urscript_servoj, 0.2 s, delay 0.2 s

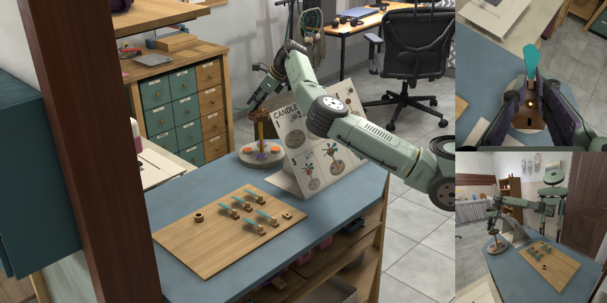R joints 5 113 89 63 104 85 -67, 857 -385 216, 61 -3 -79, -1 -100 2, 13. Torso joints 613. Base. Camera 397 1174 883, 31 -83 -46, -95 -31 -7
servoj([0.0807, 1.9645, 1.5513, 1.0944, 1.8216, 1.4905, -1.1736])
rq_move(227)
set_torso([0.613])
set_base([0.000, 0.000, 0.0000])

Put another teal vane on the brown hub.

servoj([0.0963, 1.9742, 1.5204, 1.0506, 1.8280, 1.5186, -1.1358])
rq_move(212)
